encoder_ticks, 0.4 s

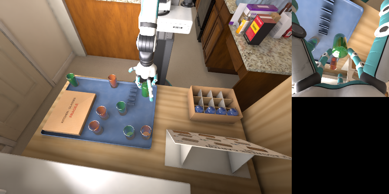R joints 1 30 118 0 34 -59, 518 -9 990, -2 0 -100, 54 84 -1, 158, tips 0 -118 127, 111 -36 129, 18 24 153, -69 95 129, -31 -9 154. Torso joints 806. Base. Camera 986 47 1552, -56 -6 -83, -14 99 2
2062,2384,3385,2048,2432,1380,158,0,-118,127,111,-36,129,18,24,153,-69,95,129,-31,-9,154,806,0,0,2048

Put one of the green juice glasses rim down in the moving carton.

1897,2377,3372,2060,2450,1454,157,0,-118,127,111,-36,130,15,21,152,-69,95,129,-26,-6,152,806,0,0,2048
